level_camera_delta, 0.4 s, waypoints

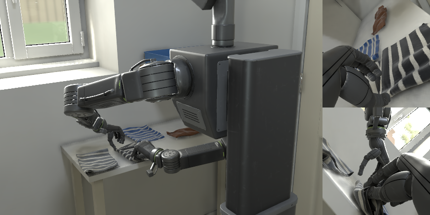R -123 587 1300, -48 60 64, -52 -78 35, 0, tips 15 35 106, 24 43 106, 4 41 107, -11 38 102, -23 40 92. L -206 574 1395, 15 98 16, -67 22 -71, 30, tips 12 -18 104, 18 -60 105, 3 -60 105, -11 -61 102, -23 -62 92. Base. Camera 1420, -1 29 96, 100 3 0

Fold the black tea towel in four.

R499500499501501499500t500525489i493487494m500491495r500501500l500501500 L520477506490508510499t500500500i500501500m500500500r500501500l499501500 B500500500
